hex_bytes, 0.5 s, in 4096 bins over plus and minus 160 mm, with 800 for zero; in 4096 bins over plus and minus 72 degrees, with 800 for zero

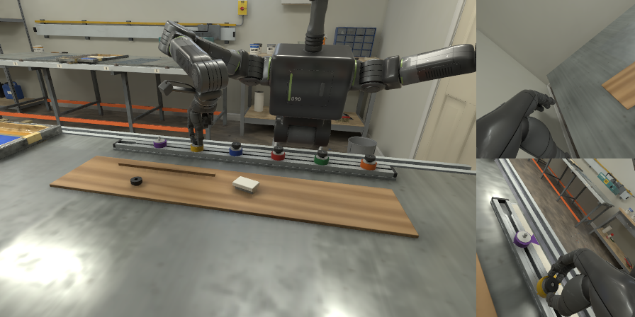R -114 291 752, 0 100 0, -34 0 94, 22, tips 12 28 124, 26 66 126, 6 65 125, -10 43 56, -22 42 51. L 563 4 580, 0 100 0, 20 0 98, 96, tips 15 12 123, 21 -106 124, 4 -106 125, -13 -107 122, -28 -104 102. Base. Camera 337, 1 42 91, 100 -2 0

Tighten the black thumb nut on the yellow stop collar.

7F87F27FF80A8052B0AE381A7EA8017E38197F380F8378018037CA86E7FF7DA8717FE8037FF800800800000800800800800800800800800800800800800800800800800800800
